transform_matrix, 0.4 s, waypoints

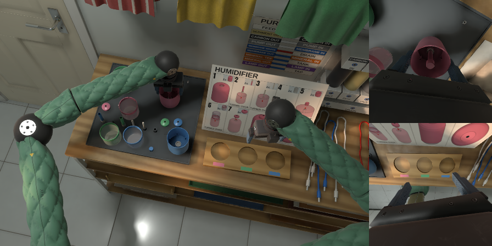R 549 -433 199, 0 0 -100, -1 -100 0, 104. L 823 -110 88, 0 0 -100, -14 -99 0, 84. Base. Camera 147 -117 1330, 39 -3 -92, -8 -100 0
right matrix: 1.000 -0.010 -0.004 0.549 -0.010 -1.000 0.003 -0.433 -0.004 -0.003 -1.000 0.199; gripper: 0.104
left matrix: 0.990 -0.139 -0.004 0.823 -0.139 -0.990 -0.003 -0.110 -0.003 0.003 -1.000 0.088; gripper: 0.084
base: 0.000 0.000 0.000

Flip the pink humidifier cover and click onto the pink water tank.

right matrix: 1.000 -0.010 0.003 0.553 -0.010 -0.993 0.114 -0.408 0.001 -0.114 -0.994 0.207
left matrix: 0.991 -0.133 -0.002 0.819 -0.133 -0.991 -0.001 -0.108 -0.002 0.001 -1.000 0.111; gripper: 0.074
base: 0.000 -0.001 -0.001
